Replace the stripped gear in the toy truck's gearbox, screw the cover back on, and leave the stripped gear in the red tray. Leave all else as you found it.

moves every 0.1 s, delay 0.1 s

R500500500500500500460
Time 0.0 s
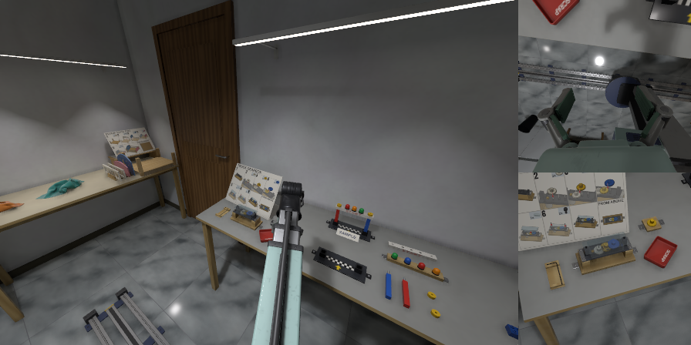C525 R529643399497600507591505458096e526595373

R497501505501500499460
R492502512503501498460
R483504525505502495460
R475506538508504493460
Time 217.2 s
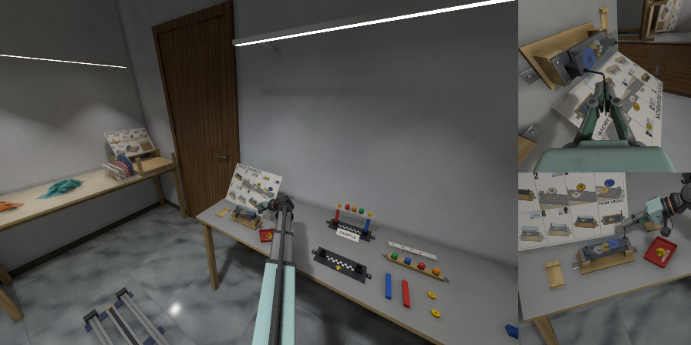C525 R502663484443547567469412535002e530636422

R502501495500520500500
R502501495499520500500
R502501495499520500500
R502501495499520500500
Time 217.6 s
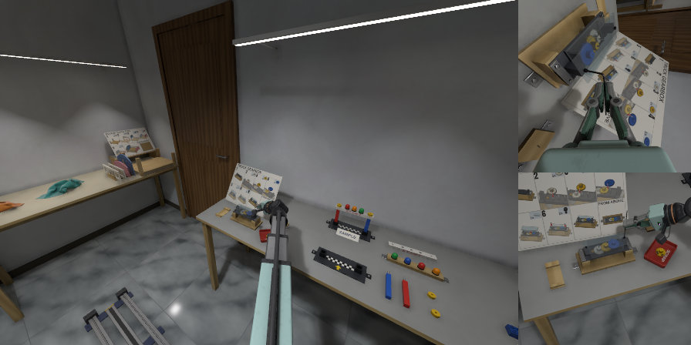C525 R502663483459547578477412541002e524636415

R502501494500520501500
R501501494500520501500
R501501494500520501500
R501501494499519501500
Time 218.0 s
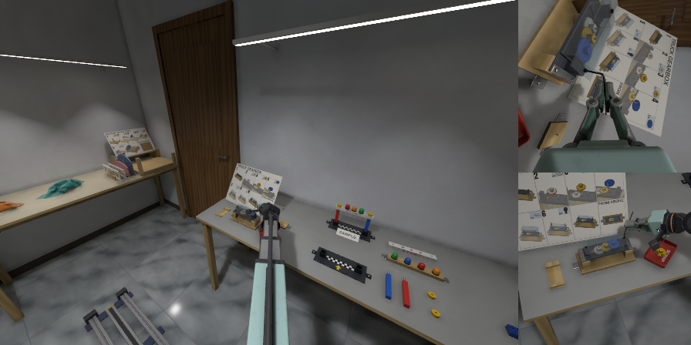C525 R503663481481547586488412545002e512636407

R500501494499519501500
R500501493499520502500
R499501493499520502500
R499501493500520502500
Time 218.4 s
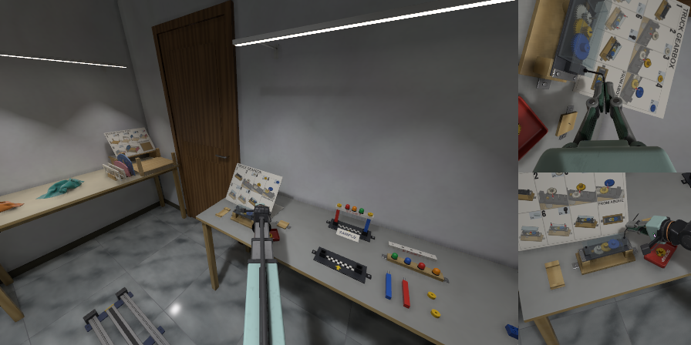C525 R502663480502547588499412547002e501636404

R499501493499520502500
R498501493500520502500
R498501494500519502500
R499501495500513502500
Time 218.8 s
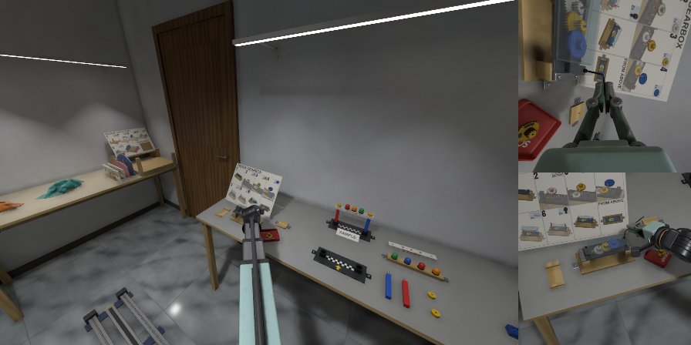C525 R502663478520546586508411546002e493636404

hold
hold
hold
R501501498499497502500
R501501500499492502500
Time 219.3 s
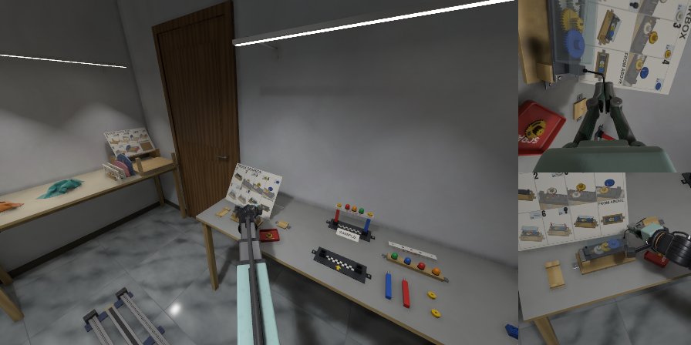C525 R502663478526546585512411545002e489636405

R501501501499486502500
R502499502500483502500
R502495502500486501500
R500490503500490500500
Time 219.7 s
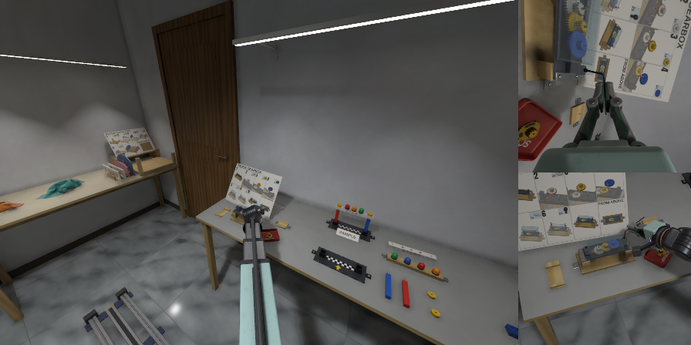C525 R502663478514548587507412547002e496636404

R492488508496487498500
R483490515491480497500
R474494524488472497500
R469495527488467497500
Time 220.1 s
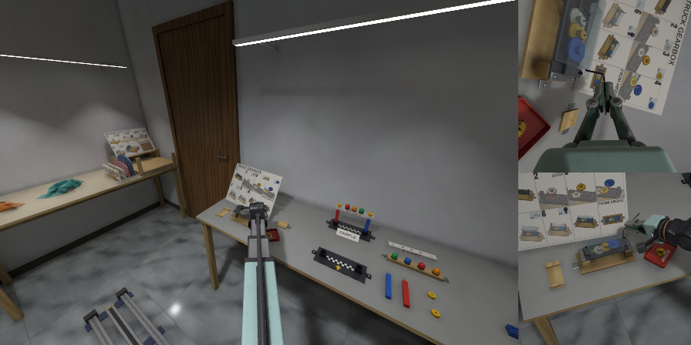C525 R500659481500551586497414551002e501631407

R467496528491464499500
R467498528495462500500
R467499528499462502500
R467501528502462504500
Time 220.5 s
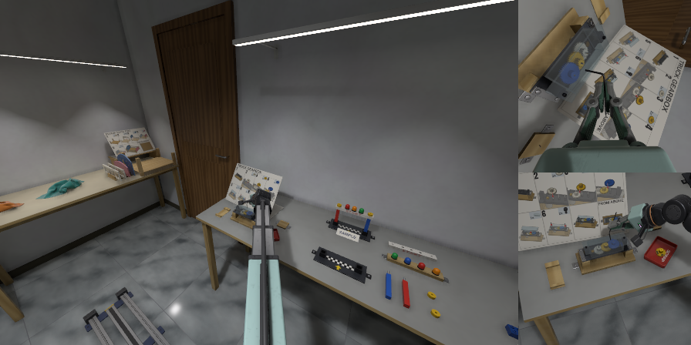C525 R487658492464561570470421553002e508625430

R468503528505463506500
R469505527507464508500
R473505523508470508500
R480504518507478507500
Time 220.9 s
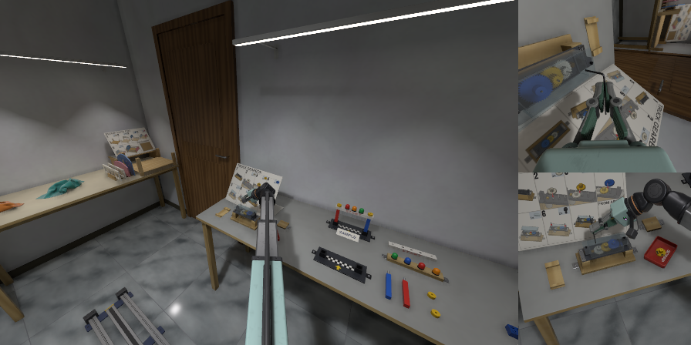C525 R476659502433554550456416531002e513630450

R489502510505487505500
R495502504
hold
hold
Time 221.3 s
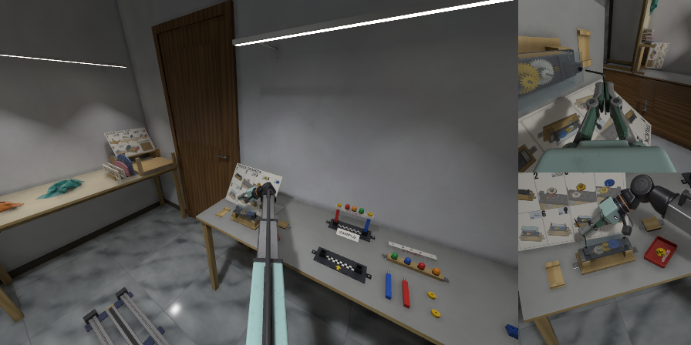C525 R472660505423547542457412519002e515633456

hold
R501502501499500500500
R501504501498500500500
R501506501
R500505500
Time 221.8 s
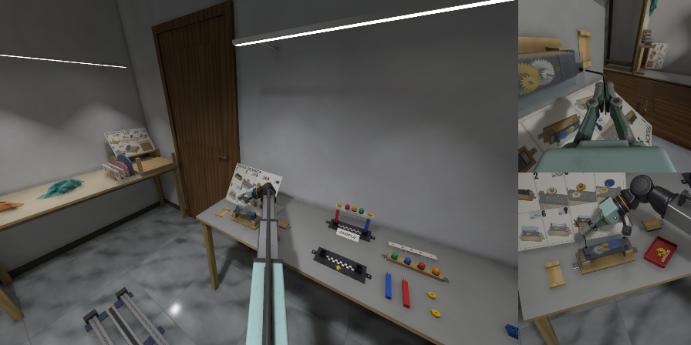C525 R472661506422548541457412520002e515634457

R500505500
R500504500
hold
hold
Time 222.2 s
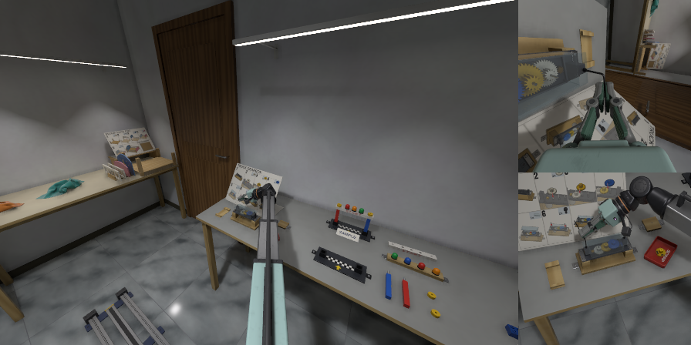C525 R472662505422548541457412521002e515635457

R500502499500503500500
R500502498500507500500
R501502497500510499500
R501501497500510499500
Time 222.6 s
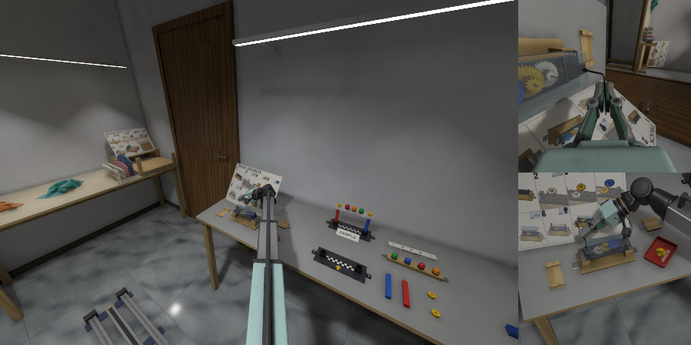C525 R472662505424548544458412522002e514635456

R502500497500510500500
R503500497500510500500
R503500498500511500500
R503501498500511500500
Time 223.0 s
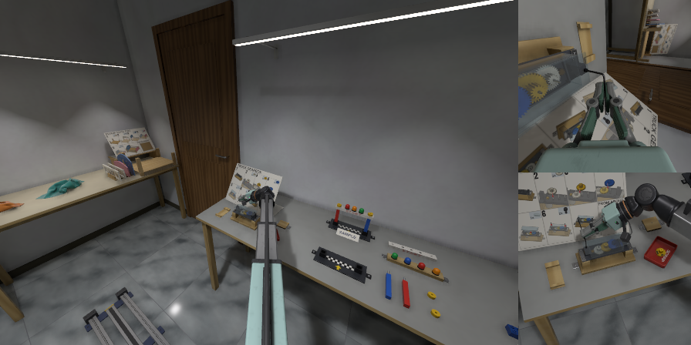C525 R473663504431548554461412528002e511635448

R502501499500510500500
R502501500500510500500
R501501500500510499500
R501501500500511499500
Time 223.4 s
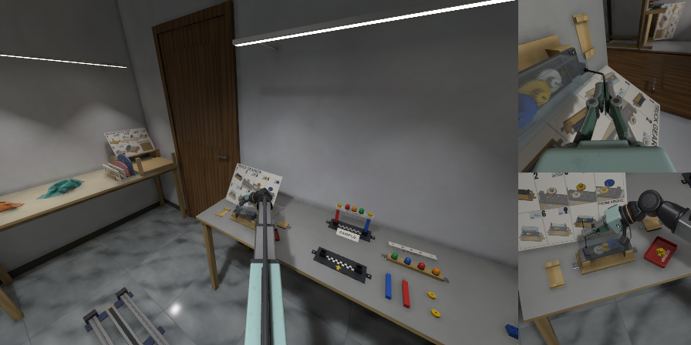C525 R474663504437548562465412532002e509636444

R500501499500511499500
R500501499500511500500
R501501497500514500500
R502501496500517500500
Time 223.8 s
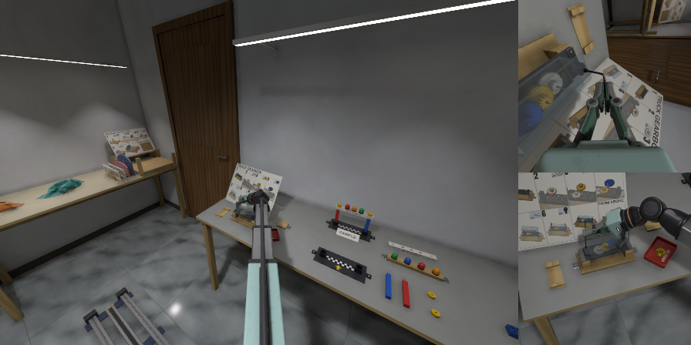C525 R474663503448548570470412537002e503635437

R502501495500520500500
R502501495500520500500
R502501495500520500500
R501501495499520500500
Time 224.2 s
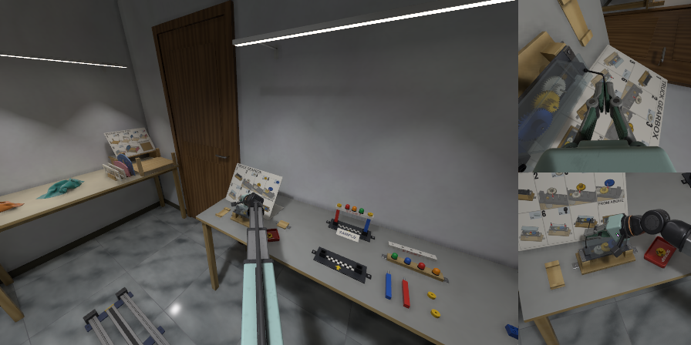C525 R475663502463548580477412542002e497635431

R501501494499520500500
R501501494499520501500
R500501494500520501500
R500501494500520501500
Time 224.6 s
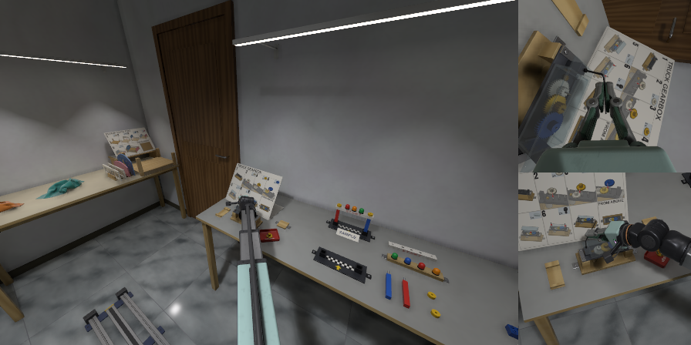C525 R475663500484548586488412547002e487635426

R500501494499521501500
R499501494499521501500
R499501493499521501500
R499501493500521502500
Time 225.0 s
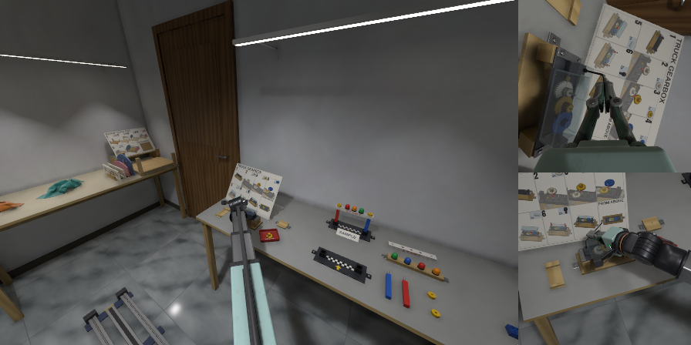C525 R474663498505548588499412548002e476636424

R498501493500521502500
R498501493500521502500
R498501494499521502500
R497501494499521502500
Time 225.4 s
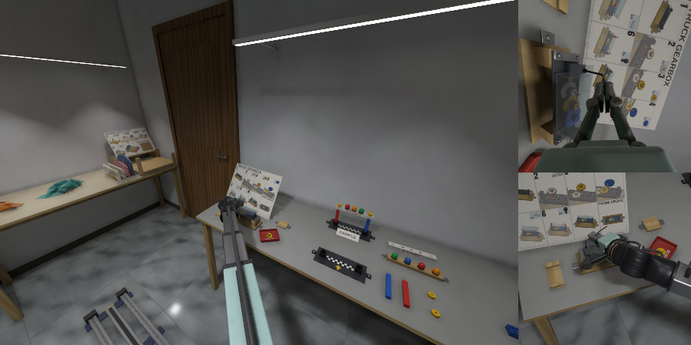C525 R474663497529547583511412546002e462636425

R497501494500521502500
R497501494501521502500
R496501494501522502500
R496501494500521502500
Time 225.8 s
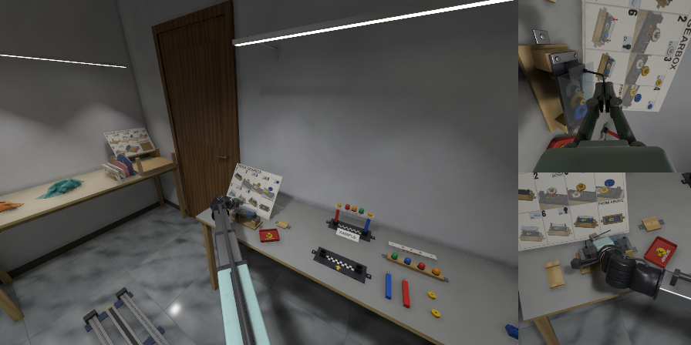C525 R473663495546547575520412543002e454636429

R496500495500515502500
hold
hold
hold
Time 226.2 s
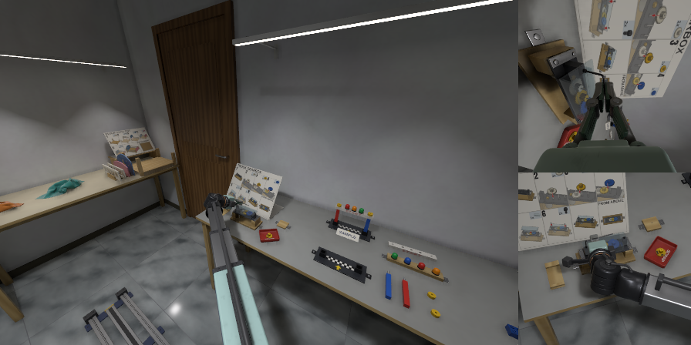C525 R472663495559547566527412538002e447636433

R500500498501496503500
R501500499500490503500
R502500500500484503500
R502499501500482502500
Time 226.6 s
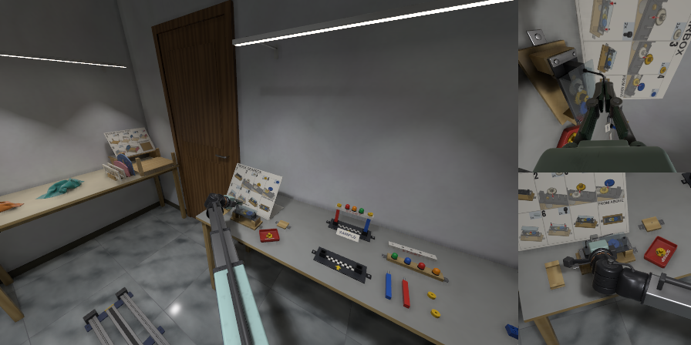C525 R472663495553548570526412540002e451635430

R501493501500485500500
R500486500497490497500
R496481499490487488500
R493480498481480480500
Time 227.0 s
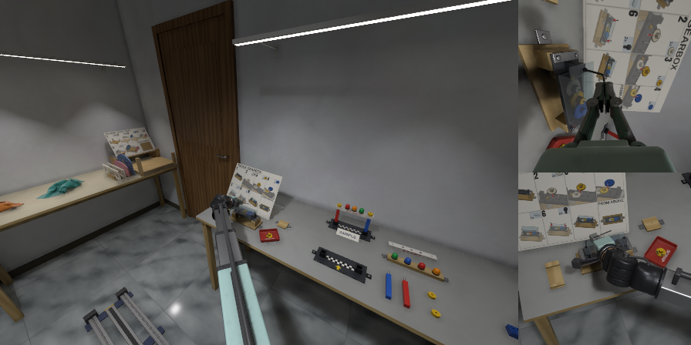C525 R473660495541549577517413546002e456631427

R488488504474470472500
R484491510470464468500
R481496515470459466500
R479498518471457466500
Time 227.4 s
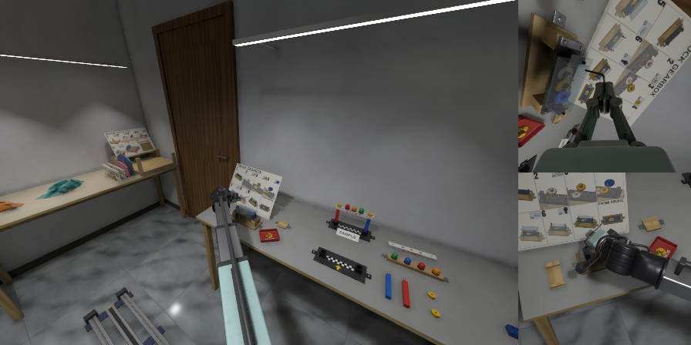C525 R469655496534559574477429567002e457624430

R479499519474454467500
R478500520475451468500
R479501519477448469500
R479502518479445470500
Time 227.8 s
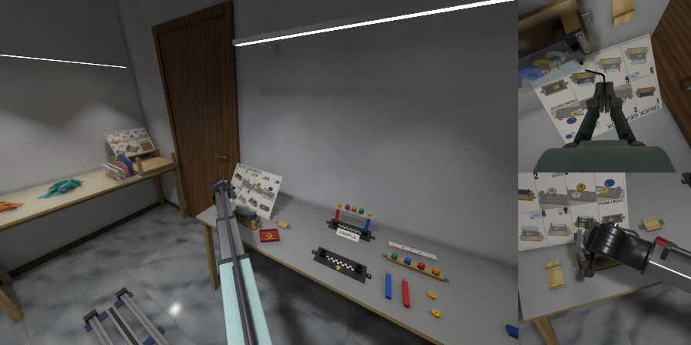C525 R461655504520573565416478549002e456615444

R481506516482443472500
R483509515484442474500
R485512513488441475500
R487514511490440477500
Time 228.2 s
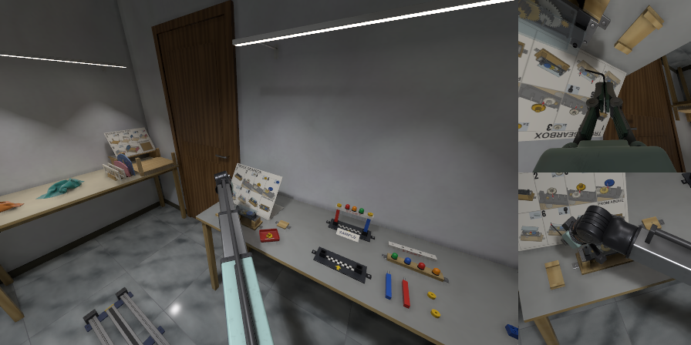C525 R455657509506582557401512493002e458613452

R490517508493439479500
R492520506495438481500
R494523503498437483500
R496525502501436485500
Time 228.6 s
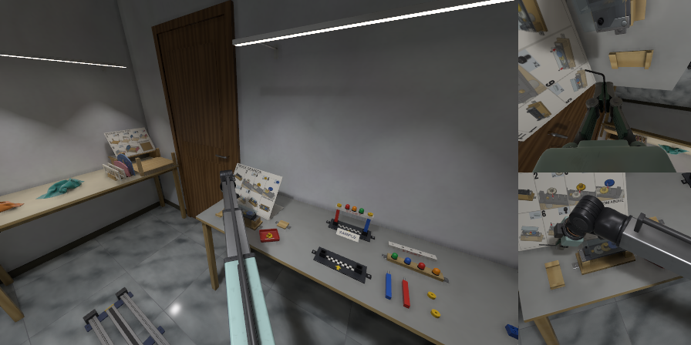C525 R451663512490588546438531428002e462615462

R497527500504436487500
R498529500507436489500
R499530499510436492500
R499530499512437494500
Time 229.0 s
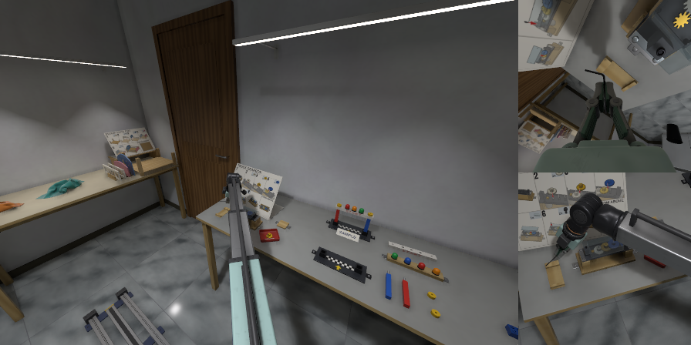C525 R450673513471590532522539411002e471625470

R497531500512446496500
R495531501510459498500
R494528502507475499500
R493523503
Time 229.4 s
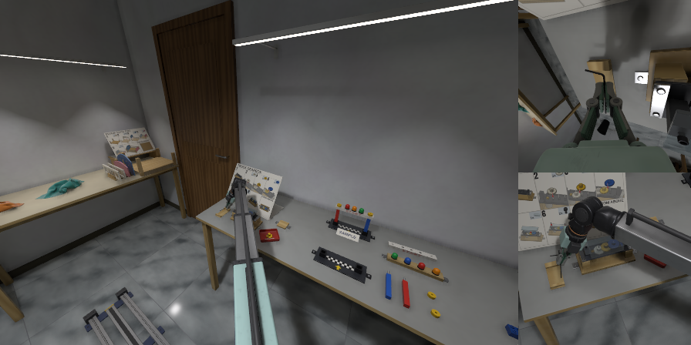C525 R449683512459588523567546442002e475633475

R494516503
R495512503
R497507502
R498503501500500500510
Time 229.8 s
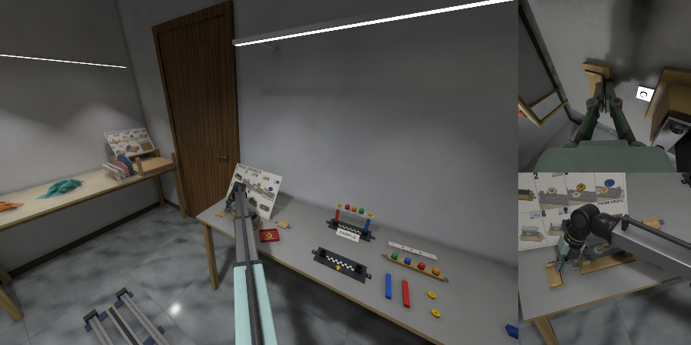C525 R446690514457588521573548451002e474640477

R499502500500500500507
hold
hold
hold
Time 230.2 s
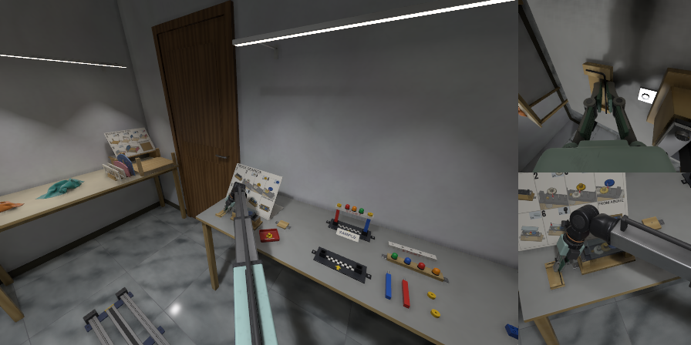C525 R446690514457588521573548451012e474640477

hold
R503493499
R506483497501500499500
R508467497504500495500
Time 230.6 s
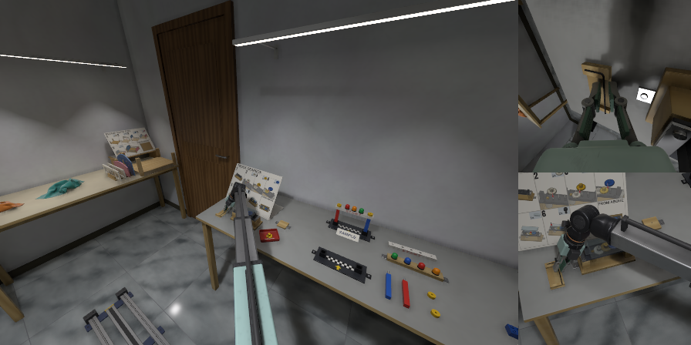C525 R446690514457588521573548451013e475638476

R506455498507500491500
R501448501511500487500
R497445501514500484540
R496446496516499481540
